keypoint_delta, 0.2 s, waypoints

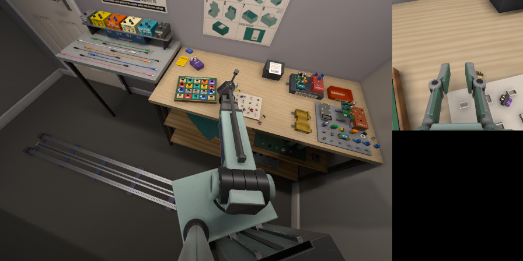R 263 724 776, 43 52 74, 86 1 -50, 26. Base. Camera 790, 0 87 49, 100 0 0

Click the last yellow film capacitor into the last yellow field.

R529511501520507487515506479 B500500500
